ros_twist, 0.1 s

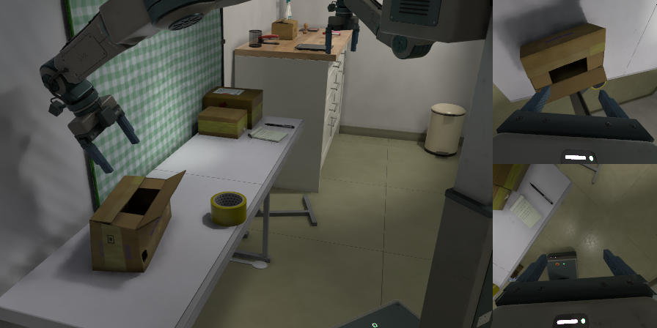R 724 -239 344, 0 0 -100, 0 -100 0, 110. L 329 698 241, -7 -44 -90, 59 -74 31, 95. Camera -621 882 626, 81 -43 -41, -47 -88 1

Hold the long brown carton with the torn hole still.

right_twist: {linear: {x: 0.000, y: 0.000, z: 0.000}, angular: {x: 0.00, y: 0.00, z: 0.00}}
right_gripper: {position: 0.110}
left_twist: {linear: {x: -0.116, y: 0.183, z: -0.077}, angular: {x: -0.03, y: -0.09, z: 0.62}}
left_gripper: {position: 0.095}
